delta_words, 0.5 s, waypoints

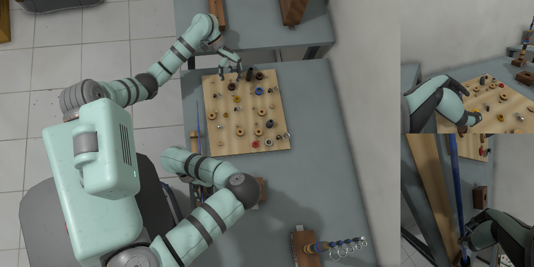R 2 1258 227, -6 76 -64, 98 15 9, 5, tips 12 31 104, 18 49 106, 3 48 105. L 101 1181 640, -3 74 -67, -100 -1 4, 26, tips 13 -13 104, 13 -66 106, 5 -37 62. Base. Camera 1305, 0 94 34, 100 0 0

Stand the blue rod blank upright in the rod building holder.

R right 35 up 50 away 6 tipaway 11 ccw 5 tipleft 4 close 5t501505498i500494498m500497499 L right 0 open 1t500500500i501500499m500500500 B500500500
